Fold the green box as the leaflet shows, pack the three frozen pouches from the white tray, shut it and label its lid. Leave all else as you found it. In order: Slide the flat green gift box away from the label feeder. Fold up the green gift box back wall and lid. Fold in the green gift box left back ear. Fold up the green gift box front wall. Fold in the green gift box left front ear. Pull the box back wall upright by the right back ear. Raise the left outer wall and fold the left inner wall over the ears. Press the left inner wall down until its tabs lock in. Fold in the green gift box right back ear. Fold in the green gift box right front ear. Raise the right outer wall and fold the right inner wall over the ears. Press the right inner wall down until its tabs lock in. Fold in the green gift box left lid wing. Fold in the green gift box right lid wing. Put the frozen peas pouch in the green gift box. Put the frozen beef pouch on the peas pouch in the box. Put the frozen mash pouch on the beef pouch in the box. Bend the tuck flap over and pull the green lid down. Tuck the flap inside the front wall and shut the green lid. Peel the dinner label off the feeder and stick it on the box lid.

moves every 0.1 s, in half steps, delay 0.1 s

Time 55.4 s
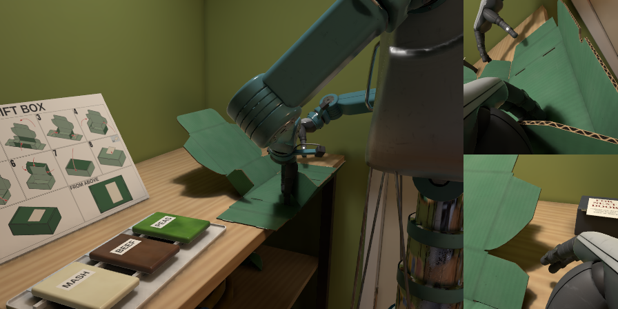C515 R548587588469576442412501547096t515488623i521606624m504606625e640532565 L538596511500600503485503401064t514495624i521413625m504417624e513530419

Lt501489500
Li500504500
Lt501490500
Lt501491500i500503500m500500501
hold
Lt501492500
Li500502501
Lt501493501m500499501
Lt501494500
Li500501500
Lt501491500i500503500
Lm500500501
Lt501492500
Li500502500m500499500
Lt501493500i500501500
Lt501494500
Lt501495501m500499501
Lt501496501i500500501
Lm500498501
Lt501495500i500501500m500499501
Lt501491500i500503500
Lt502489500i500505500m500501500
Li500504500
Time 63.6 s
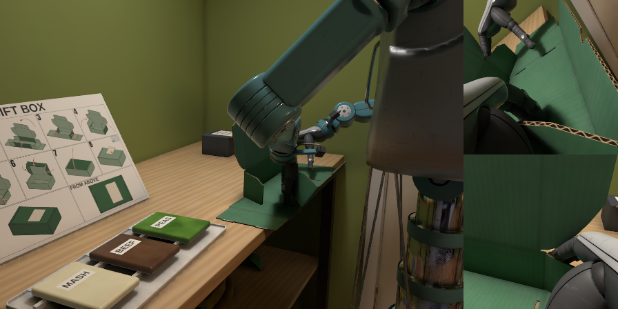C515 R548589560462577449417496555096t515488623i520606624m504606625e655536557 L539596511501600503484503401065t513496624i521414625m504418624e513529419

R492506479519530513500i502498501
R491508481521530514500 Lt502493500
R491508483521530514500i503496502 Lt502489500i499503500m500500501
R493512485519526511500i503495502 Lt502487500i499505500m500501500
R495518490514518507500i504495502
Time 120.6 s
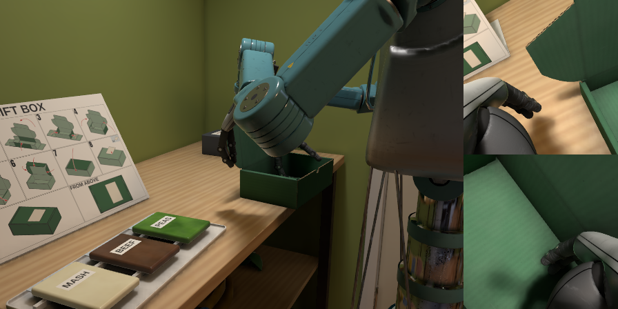C515 R552588541554580476426559532096t515488623i521606623m504604626e615537550 L514563487544590503585459467096t515512623i521396625m504394626e515530407

Ri501505498m500522495
hold
Ri501504498m500523494
Ri501501500
Ri501498501m499524494
Ri500496502
Rm499525493
Ri500496501
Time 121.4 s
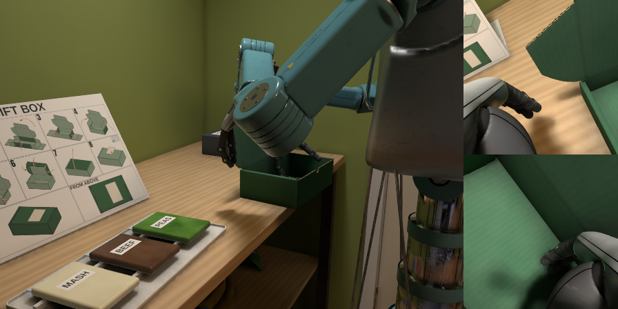C515 R551588541554580476426559533096t515488623i521605624m504603626e615537550 L514563487544590503585459467096t515512623i521396625m504394626e515530407

Rm500526493
Ri500502499m500527492
Ri500504499
Rm500528492
hold
Ri500501500m500529491
hold
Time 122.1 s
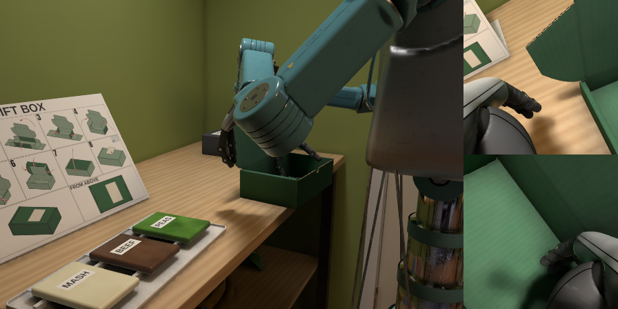C515 R551588541554580476427560533096t515488623i521605624m504604626e615537550 L514563487544590503585459467096t515512623i521396625m504394626e515530407

L485502511500502496500
L451504538505504490500
Rm500529491 L429502563507508485500
L442502574507508485500
L475500566505506488500
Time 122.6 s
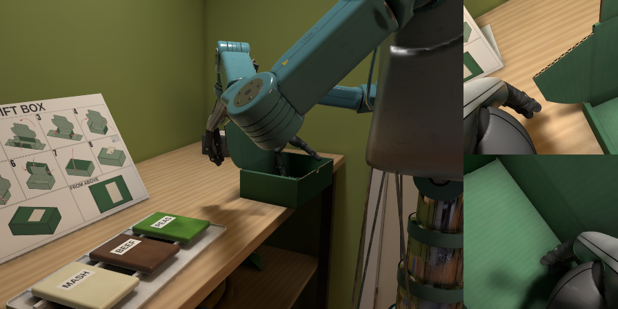C515 R552588541555580476427560533096t515488623i521605624m504604625e615537550 L504563496551586504580454462096t515512623i521396625m504394626e513529413

Rm500530490 L517498545
L543496519502500500500
L553496494502500504500
L554500480503504508500
Ri500501499m500530490 L552508476507510517500
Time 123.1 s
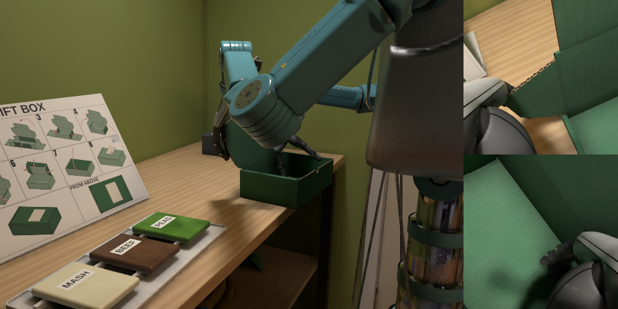C515 R552588541555580476427560533096t515488623i521606624m504604625e615537550 L512562502553585505579454459096t515512623i521396625m504394626e514530420

L552514482508514523500
Rm500531490 L549516492508518529500i501500500
L544518503506520531500
Ri499498501 L539518509506518533500
Rm500531489 L537518517505514535500i503501501
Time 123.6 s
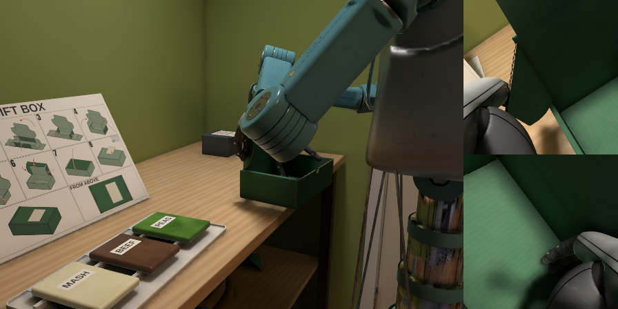C515 R552588541554580476427559533096t515488623i521606624m504605625e615537550 L524566499528596505581480445096t516512623i519394624m504394626e519534413

Ri500497501 L534518529505506537500
Ri501500500 L529516538507500535500i503500500
Rm500531489 L521514546507500535500i503500500
Ri500502500 L516514551506500533500i504501501e520514550
L510512559506500531500e518508556
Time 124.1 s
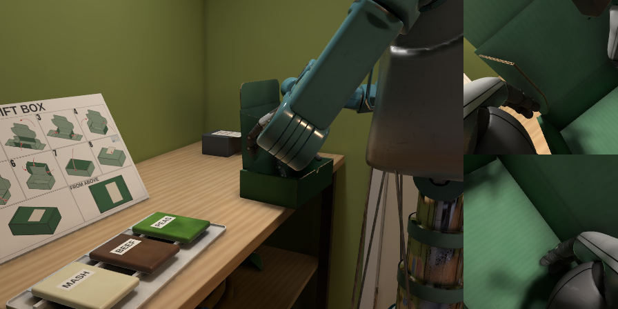C515 R552588541555580476427560533096t515488623i521605624m504605625e615537550 L529569506499600510583506444096t516512623i520395624m504394626e525539419

L501512560506500529500
L490512557506502525500i503498499
L480512551506502521500i502496499
L470514546507500513500i501494498
L471514540i498496499m500498499
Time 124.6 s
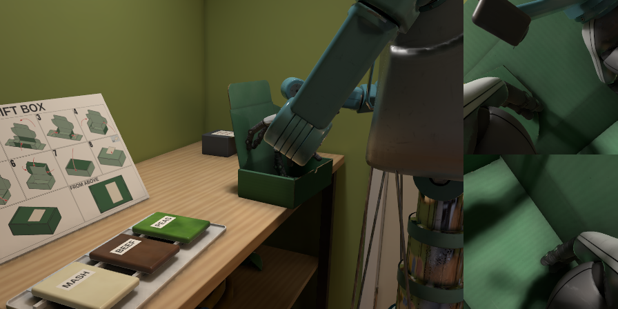C515 R551588541554581476426559533096t515488623i521606624m504608624e615537550 L526572521476596516579528446096t516512623i524395624m504396626e529540432

Rm500528491 L480508523m501497499
Rm500525492 L500502504498502498500i498501500
L521496488493502491500
Rm500523493 L538492479489502483500m501496499e502502500
Rm500522494 L544488475487500481500e504502502
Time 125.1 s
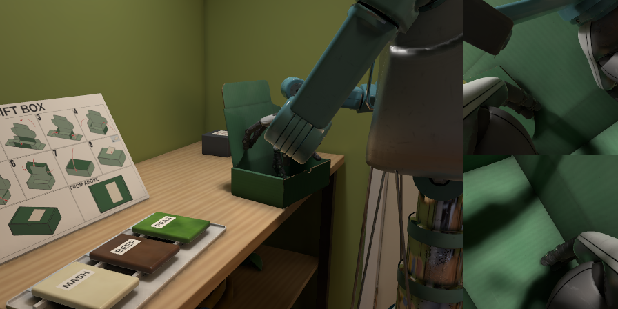C515 R551588541554581476426559533096t515488623i521606624m504610623e615537550 L527572522480597514580525445096t516512623i522394624m504394625e529540433

Rm500521494 L536490479489500485500
Rm500521495 L521494490493500491500
Rm500520495
Rm500519495 Lm500501500
Rm500519495 Lm500502501
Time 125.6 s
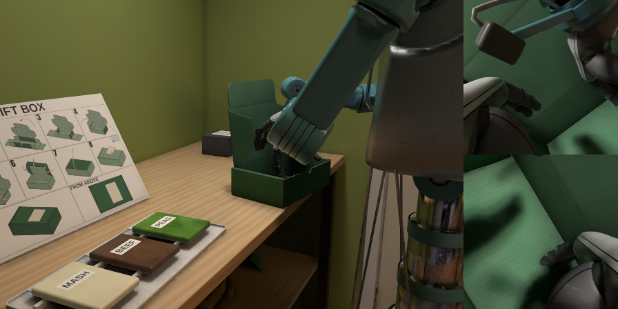C515 R551588541553581476426558533096t515488623i521606624m504609624e615537550 L534570518488599508581514444096t516512623i522394624m505392624e530541434

Rm500519496
Rm500518496
hold
Rm499518496
Rm499517496
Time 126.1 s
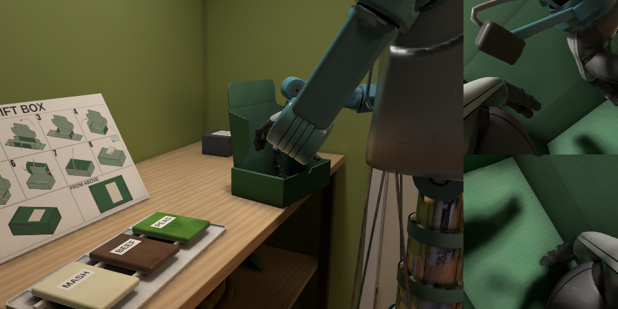C515 R551588541553581477426558533096t515488623i521606624m504608625e615537550 L533570518488599508581514444096t516512623i522394624m505393625e530541434

R512494501496508494500 L496504500495504492500
R516452503502518502500 L494506498485510483500
R515416509505526510500m499511497 L490504495480514476500
R517402511507528515500m500490503 L490504493478516474500
R534416525505530516500m501485504 L490506493478516474500
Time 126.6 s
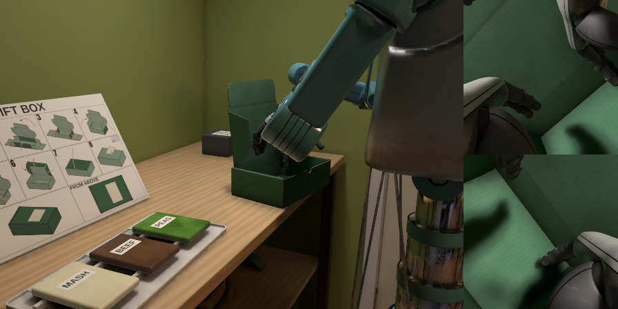C515 R553576542545585472428553544096t515488623i521606624m503624622e619538552 L533571517501600497578497437096t516512623i522394624m505394625e528539434

R557438544500528520500m501486503e577494538 L490506495478516474500
R567460563496528520500m500492501e597486548 L490512499478514474500
R560474577493530515500e589482539 L490518501476512474500
R544486586489532509500 L490528503474508474500e486478531
R533494593487532507500 L486534505474504474500e481472535
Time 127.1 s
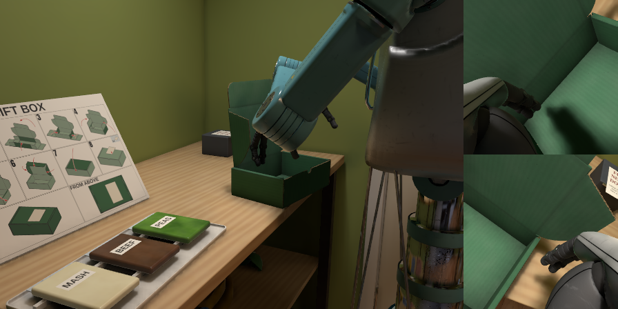C515 R566563557521590462434542563096t515488623i521606624m504607625e638536560 L531574515523594475565466432096t516512623i522394624m505394625e524536438

R523500572490526503500 L485538507474502474500e487474539
R511502535 L487538507474502476500
L490538505479502480500
L494536502489502489500
L498532500496502496500
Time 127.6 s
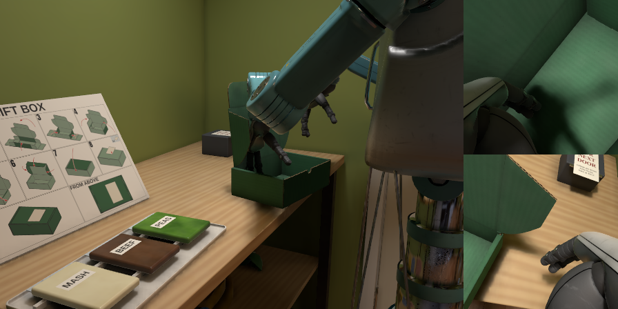C515 R569563568513588454443545569096t515488623i521606624m504607625e645533563 L528583516541579455553439441096t516512623i522394624m505394625e523530449

L500528500
L500524500500500500500
L500520500
L502518496m500497500
L502518494
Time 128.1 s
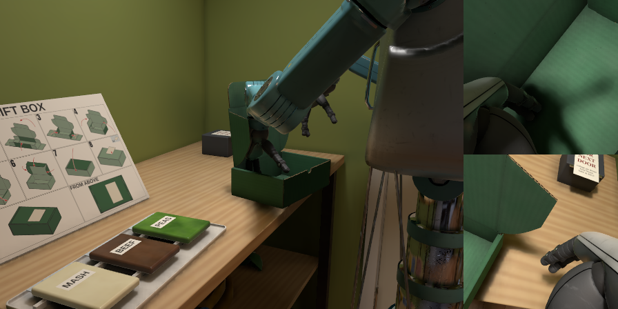C515 R569563568513588454443545569096t515488623i521606624m504607625e645533563 L528588517541580455553440440096t516512623i521397625m504398626e524530451

Li500497499m500493499
Li500496499m500492499
Lm500491499
R489500507498500502500 Li500494498m500490498
R460502531492500503500 Li501493497m501489498
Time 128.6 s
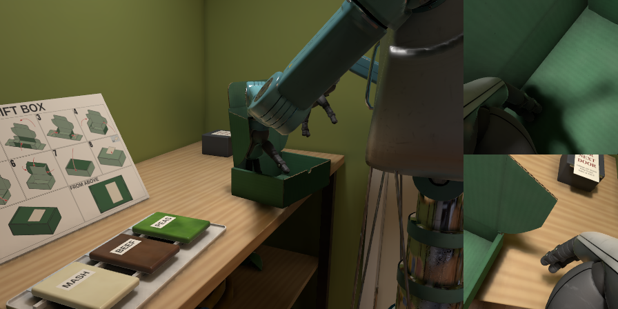C515 R569563568513588454443545569096t515488623i521606624m504607625e645533563 L528588517540581456553441439096t516512623i521398625m504399626e524530450

R430504549486500505500 Lm501488498
R423504530488498505500 Li501493497m501487498
R438500495492498503500 Li501496499
R473496466496500502500 Li500497500m501485498
R502496454500500502500 Li500499500m501485497
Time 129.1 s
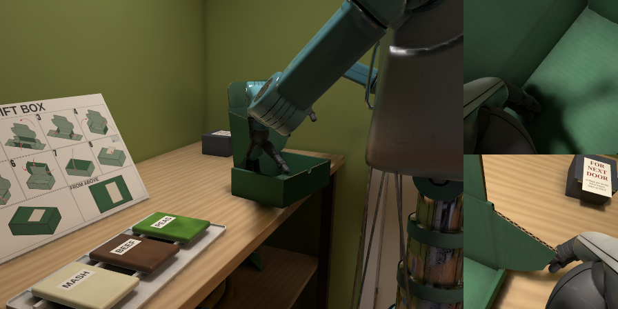C515 R554562570511583446441549564096t515488623i521606624m504607625e631532564 L528588517540580456553441440096t516512623i521397625m504398626e524531450

R524500454504498504500 Li500498499m501484497
R533502456508496507500 Lm501483497
R535508457515492511500 Li501499499m501482497
R530512454521486514500 Lm501481496
R519514455525482514500i501496502 Li500501500
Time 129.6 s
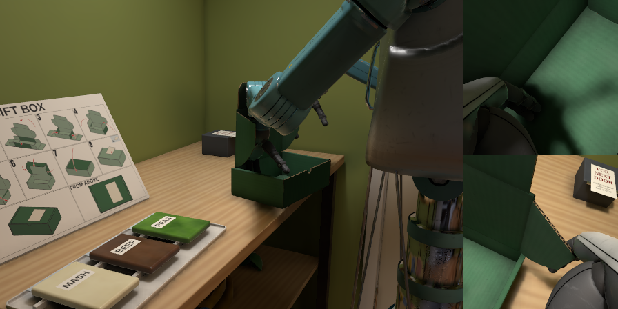C515 R561563560507589454435539565096t515488623i521609623m504607625e640536560 L528588517540581456553441440096t516512623i521397624m504398626e524531450

R509516459527480514500i501495502 L500516494494500496500i500503501m501480496
R501516462529482512500i501494502 Li500505502m501479496
R495516462531488512500i501495502 Li500502501m501478495
R485516463533494515500 Li500496500m501477495
R475516464533500517500 Li500494499m501476495
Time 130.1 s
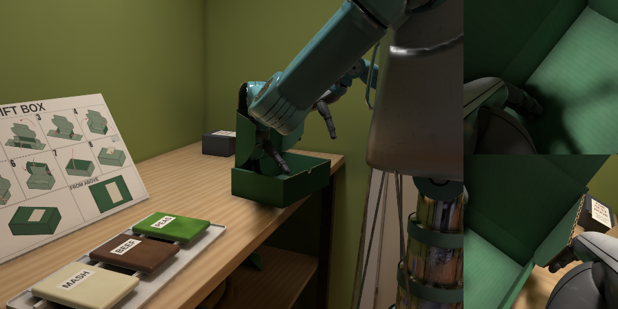C515 R562567551500598480424513563096t515488623i520604625m504607625e650539555 L528588517540581456554441440096t516512623i521400625m504398625e524531450

R462514469531502516500i502499500 Lm501476494
R456514475529500516500i502500500 L500516494i500496499m501475494
R450512478527500514500
R447512482527500512500i503504499 Li500496499m501474494
R444512492523500512500i503506498 Lm501474493
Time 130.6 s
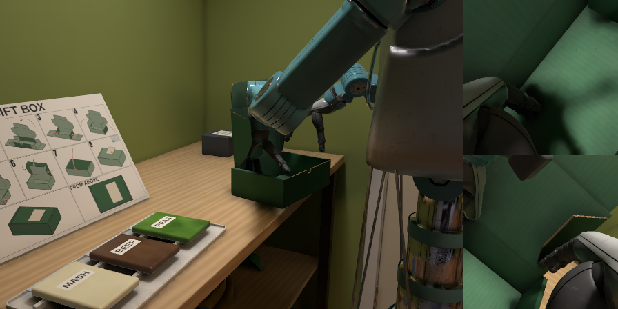C515 R552570545485599507425485564096t515488623i520600626m504607625e647545545 L528588516540580456554440440096t516512623i521396625m504397626e524530450

R446512502517498511500i502507498 Li500497499m501474493
R447512516511498509500i501507498 Li500499500m500473493
R452512520506500506500i501506498 Lm500473492
R471510516i500504498 Lm500473492
R492504503498500500500i499503499 Li500501500m500474492
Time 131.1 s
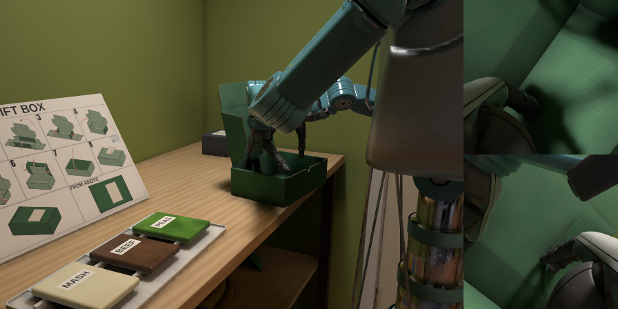C515 R539573547478596518427471562096t515488623i523607624m503605626e639546541 L528587517540581456554441440096t516512623i521393624m504394625e524530450

R515498487493500491500i498500500m501502499
R528492472487498485500i499500500e504500500
R535490465485498483500m502502499e502500498
R533490466487500485500e500502496
R520494479493500489500m501502500
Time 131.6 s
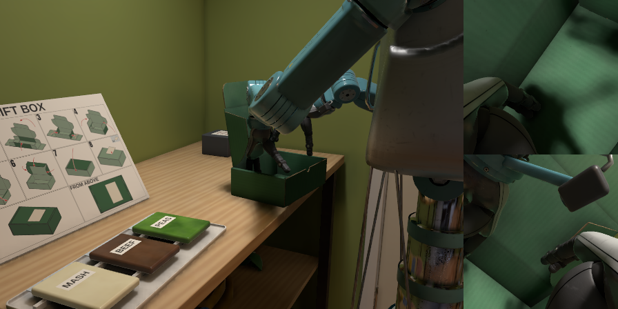C515 R546571540487599510424484563096t515488623i522607624m505607625e639547540 L528587517540581456554441440096t516512623i521394624m504394625e524530450

hold
Rm500501501
hold
hold
Rm499499500
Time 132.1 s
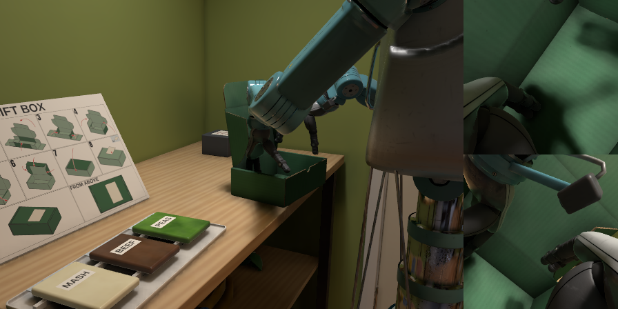C515 R548570539489599509424486563096t515488623i522607624m505608626e639547540 L528587517540581456554441440096t516512623i521394624m504394625e524530450

hold
hold
R496502504 Lm499474492
hold
hold
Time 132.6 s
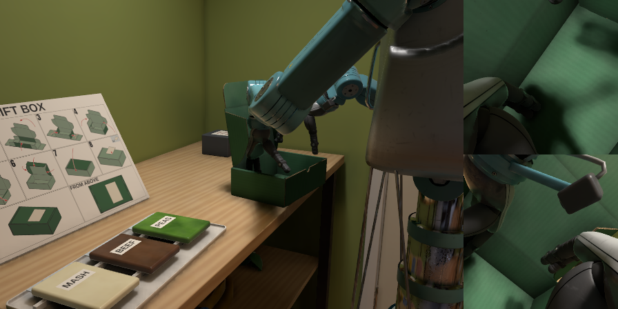C515 R547570539489599509424486563096t515488623i522607624m504606626e639547540 L528587517540581456554441440096t516512623i521394624m504394625e524530450

R502500502498498498500m500501499
R519494508493490491500
R539488513487480483500
R547484516486474479500
R549486518486472477500 L498518494
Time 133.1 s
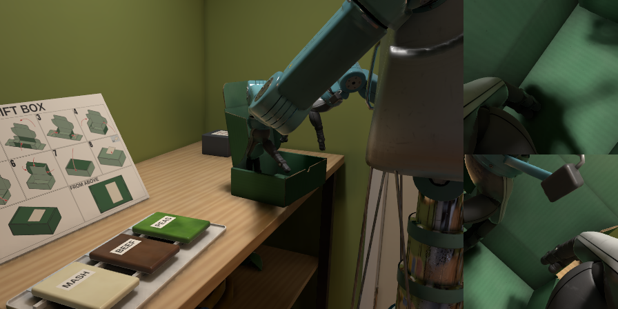C515 R553568540496600503417496556096t515488623i522607624m504607625e641545544 L528587517540581456554441440096t516512623i521394624m504394625e524530450

R550490530488470479500 L498504498
R553494544491468483500 L500488506494500496500
R554500556493466485500 L501482514500502500500
R555504562495464488500 L505484516508502507500m500486494
R564502559497466492500 L509492517519504513500m501502500
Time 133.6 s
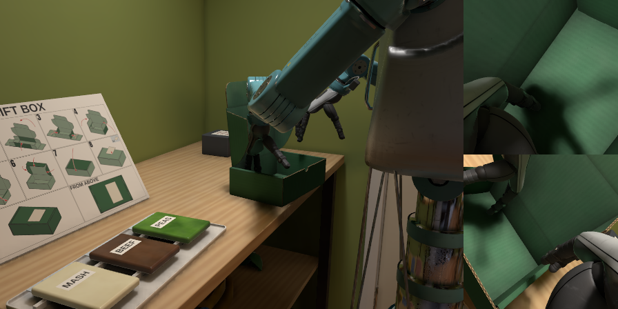C515 R568567551513599496406514530096t515488623i522607624m504607625e651537558 L528585519539581456553441439096t516512623i521394624m503370618e524530452

R576496550496466494500 L511504515525506518500m501516505
R589492539498466496500 L513514515527508520500m500521506
R590490529500468498500 L513516517528506522500m500517505
R559492517500480498500 L511516517528506522500m500510503
L511516517528508522500
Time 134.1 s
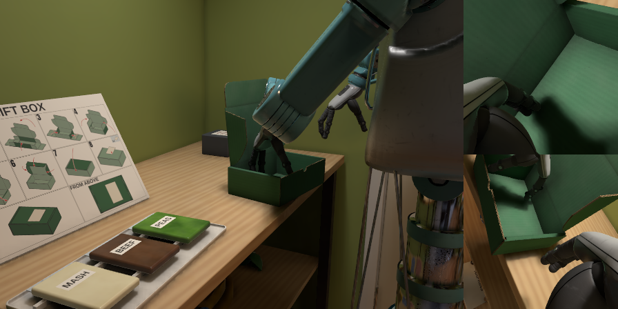C515 R589565562518598500402518500096t515488623i522607624m504607625e674516569 L531587524521594475558467426096t516512623i521394624m504391625e525534446

L506516521529508520500e506512478
L502514522525506518500
L492510525515504511500
L480506529
L470500530
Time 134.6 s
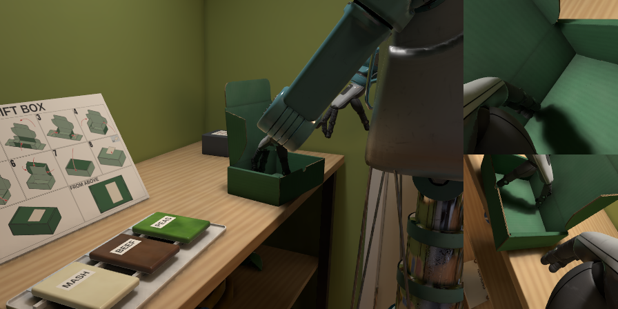C515 R589565562518598500402518499096t515488623i522607624m504607625e676513570 L530590530505600493557491418096t516512623i521394624m504394626e527537441

L468500526
L479500514
L494498502
L511484483
L522466470
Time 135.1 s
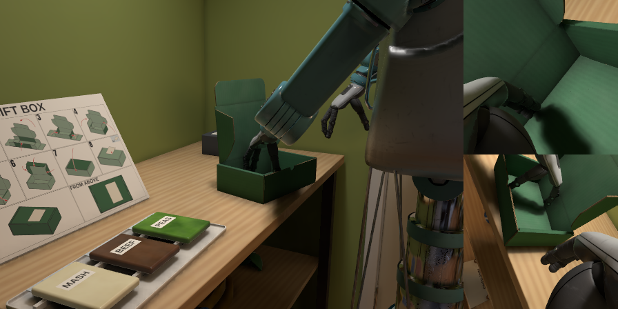C515 R589565562518598500402518499096t515488623i522607624m504607625e676513570 L525590534505600493557491418096t516512623i521394624m504394626e526534445

L522444474
L517426485e480488494
L520422477502504502500e477488488
L525432456506508504500e477496464
L525450432510514507500
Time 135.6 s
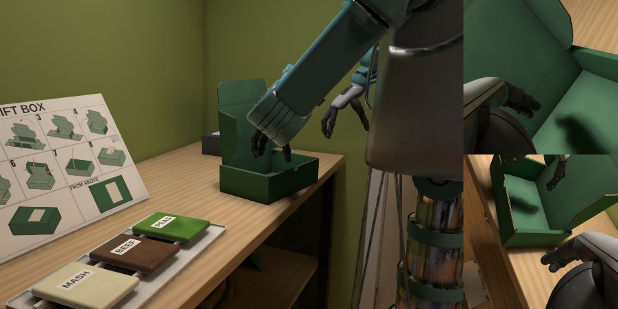C515 R589565562518598500402518499096t515488623i522607624m504607625e676513570 L531572526503600496555494417096t516512623i521394624m504394626e521534438

L520470417510520507500
L505486414506528504500
L486494419500534500500
L474500422498538500500
L470502423498538500500
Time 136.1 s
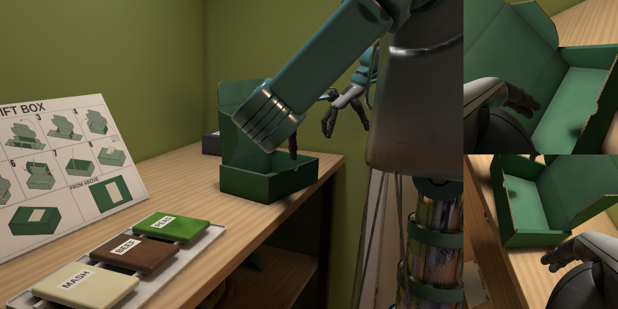C515 R589565562518598500402518499096t515488623i522607624m504607625e676513570 L532567507500600500535500406096t516512623i521394624m504394626e515531419

L468502423500536498500
L469500429500534498500
L481500454500522500500
hold
hold
